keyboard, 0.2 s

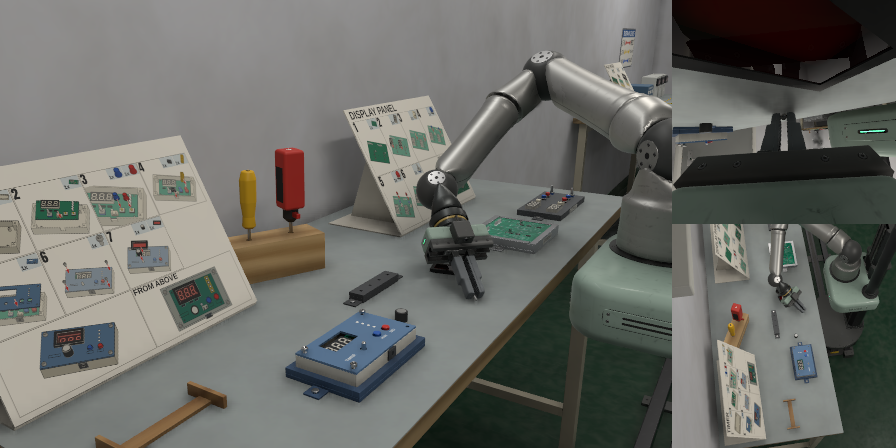R 226 406 997, 17 57 -80, 98 0 21, 8. Base. Camera 422, 0 28 96, 100 0 0

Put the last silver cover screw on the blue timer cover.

> a1 r6 s1 x8
